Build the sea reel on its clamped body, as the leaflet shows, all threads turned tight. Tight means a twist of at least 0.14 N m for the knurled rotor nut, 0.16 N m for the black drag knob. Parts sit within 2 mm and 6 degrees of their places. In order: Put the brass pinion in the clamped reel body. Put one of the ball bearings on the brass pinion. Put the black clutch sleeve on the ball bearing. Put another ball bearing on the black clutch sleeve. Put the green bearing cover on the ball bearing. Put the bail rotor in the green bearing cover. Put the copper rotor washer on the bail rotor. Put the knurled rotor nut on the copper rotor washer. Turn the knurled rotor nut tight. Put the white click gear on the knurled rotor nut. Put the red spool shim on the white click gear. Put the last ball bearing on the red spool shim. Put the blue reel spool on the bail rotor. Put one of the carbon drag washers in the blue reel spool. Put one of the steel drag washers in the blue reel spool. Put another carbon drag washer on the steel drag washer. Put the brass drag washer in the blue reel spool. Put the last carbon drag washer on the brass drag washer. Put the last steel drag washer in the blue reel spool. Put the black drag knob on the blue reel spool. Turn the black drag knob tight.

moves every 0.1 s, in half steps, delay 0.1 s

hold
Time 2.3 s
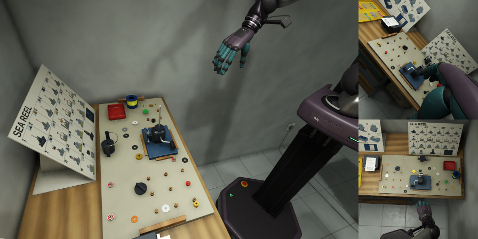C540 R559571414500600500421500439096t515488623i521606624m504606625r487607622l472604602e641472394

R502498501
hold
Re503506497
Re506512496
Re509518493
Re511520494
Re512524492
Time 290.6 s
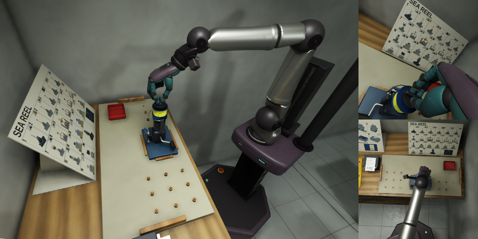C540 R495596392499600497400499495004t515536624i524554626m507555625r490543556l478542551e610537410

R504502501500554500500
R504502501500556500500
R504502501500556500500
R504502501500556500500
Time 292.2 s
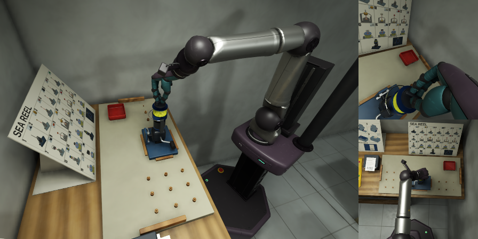C540 R495596392497600498426499568004t515536624i524554626m507555626r490543556l478542551e603538405

R501498503
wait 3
Rt501508498i499496499m500496499
Rt500501500i500499500m500499500
Rt500498500i500502500m500502500
Rt500497499i500505500m500504499
R502500501t500493499i501513500m500509499r500499501l500499501
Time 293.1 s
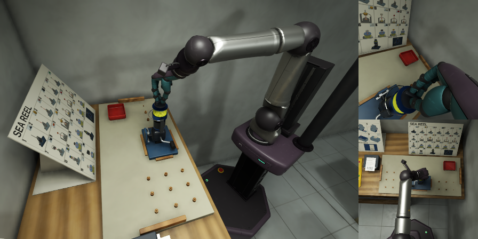C540 R495596392497600498426499568006t515534625i524555626m507556626r490543556l478542551e603538405

Rt500490500i500512500m500510500r500499502l500500503
Rt500494500i499507499r500498506l501498505
Rt500498500r500499504l500499503
Rt500501500r500497504l501498504
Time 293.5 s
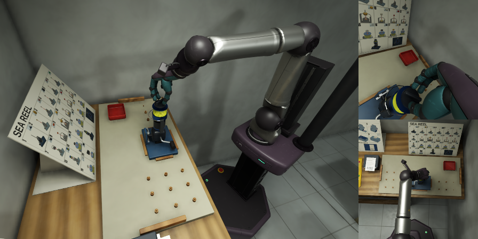C540 R495596392497600498426499568026t515526624i524566626m507567626r490541560l478540555e603538405

Rt500501500r500498503l500499504
R500500504t500493500i500508500m500507500r500499503l501499503
R499500508
R496500509r500501502l500500501
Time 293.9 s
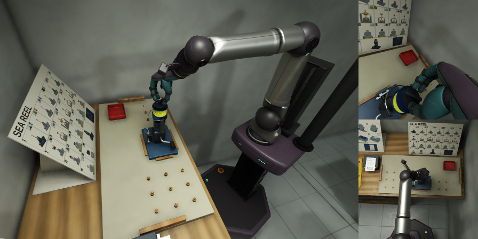C540 R495596392497600498426499568032t515524624i524570625m507570626r490539564l479539559e603538405

R490500503l500500501
R483498493500498500500
R470498488500494500500r500500501
R462498492500490500500
